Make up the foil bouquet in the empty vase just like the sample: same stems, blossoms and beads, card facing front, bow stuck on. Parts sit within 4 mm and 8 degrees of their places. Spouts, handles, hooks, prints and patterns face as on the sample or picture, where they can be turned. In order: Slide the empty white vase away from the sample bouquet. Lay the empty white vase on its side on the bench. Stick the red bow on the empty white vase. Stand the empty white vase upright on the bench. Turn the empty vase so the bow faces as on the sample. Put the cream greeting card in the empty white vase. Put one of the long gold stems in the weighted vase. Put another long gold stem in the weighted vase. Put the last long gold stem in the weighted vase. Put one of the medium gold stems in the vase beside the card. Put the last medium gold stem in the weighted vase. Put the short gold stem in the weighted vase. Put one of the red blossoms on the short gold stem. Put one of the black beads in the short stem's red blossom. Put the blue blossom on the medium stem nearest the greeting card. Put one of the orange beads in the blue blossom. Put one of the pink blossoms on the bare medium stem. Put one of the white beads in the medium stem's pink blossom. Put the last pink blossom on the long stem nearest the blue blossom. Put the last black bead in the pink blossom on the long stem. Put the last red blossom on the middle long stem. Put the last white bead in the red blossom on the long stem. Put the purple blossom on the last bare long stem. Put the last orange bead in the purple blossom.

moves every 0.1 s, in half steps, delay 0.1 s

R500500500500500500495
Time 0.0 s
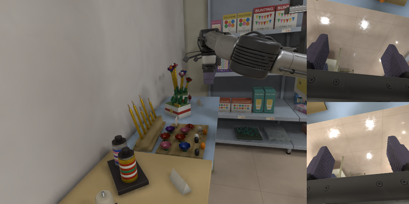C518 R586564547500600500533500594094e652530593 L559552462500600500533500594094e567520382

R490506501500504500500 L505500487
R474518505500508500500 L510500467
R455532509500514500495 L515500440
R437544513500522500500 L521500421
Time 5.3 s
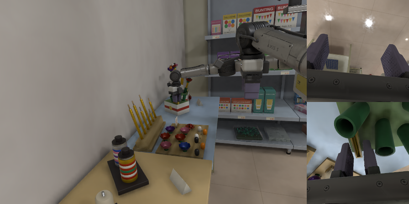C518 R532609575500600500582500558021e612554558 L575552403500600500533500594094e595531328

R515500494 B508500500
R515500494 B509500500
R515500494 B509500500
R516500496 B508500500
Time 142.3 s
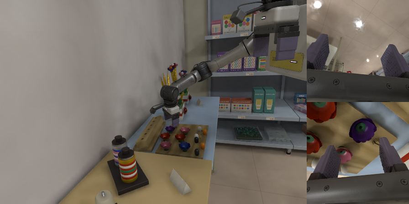C518 R514616493502599515463487592070e570559541 L576521377500600500498500600094e621500314

R469522445479528507500
R480514466487518506500
R490506487494508503500
hold
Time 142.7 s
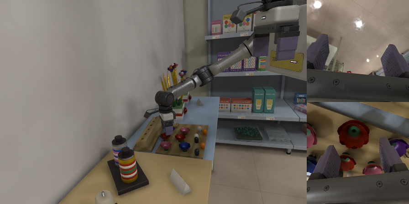C518 R509620482500600500482500598070e570561534 L576521377500600500498500600094e621500314

hold
hold
hold
R492512497
R485522496
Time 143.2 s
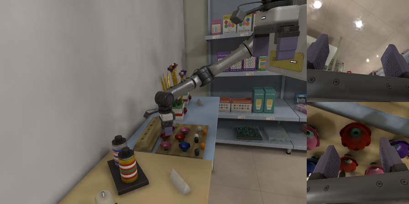C518 R509620482500600500481500598070e570561534 L576521377500600500498500600094e621500314

R487524493
R492524497
R496524500
R498522502
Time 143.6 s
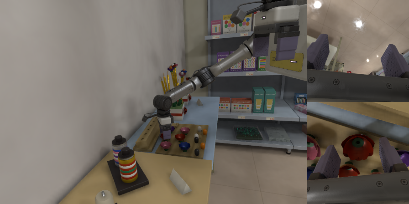C518 R506626481500600500481500598070e570562529 L576521377500600500498500600094e621500314

R500512500
hold
hold
R500500500500500500497
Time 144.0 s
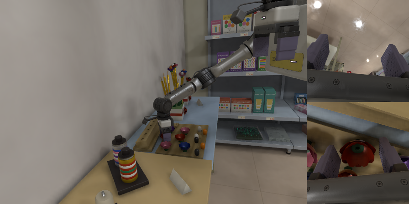C518 R506628481500600500481500598070e570563528 L576521377500600500498500600094e621500314

R500500500500500500496
hold
hold
hold
R500500500500500500497
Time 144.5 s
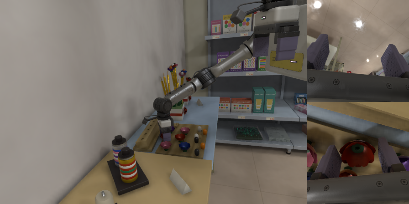C518 R506628481500600500481500598066e570563527 L576521377500600500498500600094e621500314

hold
R500500500500500500497
hold
R500500500500500500497
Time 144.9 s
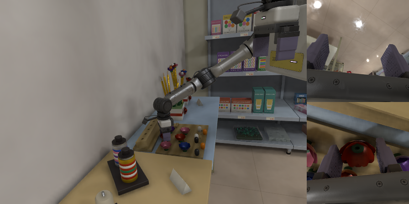C518 R506628481500600500481500598060e570563527 L576521377500600500498500600094e621500314

hold
R500500500500500500497
hold
hold
